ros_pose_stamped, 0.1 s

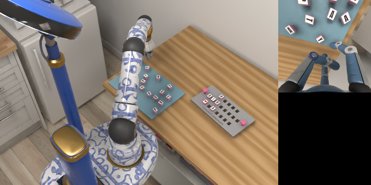R 530 384 67, -1 -2 -100, 25 97 -2, 36, tips 0 29 102, 22 12 147, -22 13 147. Base. Camera -415 -717 1513, 40 50 -76, 75 -66 -5
pose: {position: {x: 0.5299, y: 0.3841, z: 0.0667}, orientation: {x: -0.127, y: -0.992, z: 0.009, w: 0.002}}
gripper: {position: 0.0364}
thumb: {thumb_x: 0.0000, thumb_y: 0.0288, thumb_z: 0.1021}
index: {index_x: 0.0216, index_y: 0.0123, index_z: 0.1466}
middle: {middle_x: -0.0216, middle_y: 0.0127, middle_z: 0.1466}
base: {forward: 0.0000, left: 0.0000, turn_left: 0.000}

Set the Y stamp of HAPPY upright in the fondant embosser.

pose: {position: {x: 0.5211, y: 0.4146, z: 0.0603}, orientation: {x: -0.131, y: -0.991, z: 0.005, w: 0.003}}
gripper: {position: 0.0365}
thumb: {thumb_x: 0.0000, thumb_y: 0.0282, thumb_z: 0.1015}
index: {index_x: 0.0216, index_y: 0.0124, index_z: 0.1466}
middle: {middle_x: -0.0219, middle_y: 0.0130, middle_z: 0.1471}
base: {forward: 0.0001, left: 0.0000, turn_left: 0.000}
